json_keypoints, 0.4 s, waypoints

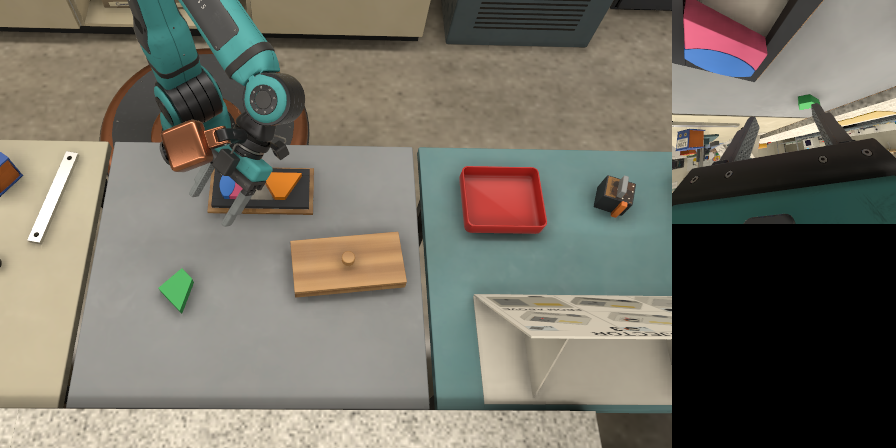R 512 139 74, 54 -51 -67, 68 73 -1, 74. Camera 1022 325 1050, -44 3 -90, 0 100 3
{"arm": {"points": [447.4, 200.2, 155.3, 480.0, 104.9, 74.8, 544.0, 174.0, 74.1]}}

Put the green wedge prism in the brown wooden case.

{"arm": {"points": [472.0, 126.7, 155.3, 554.5, 68.5, 75.1, 566.6, 161.8, 75.1]}}
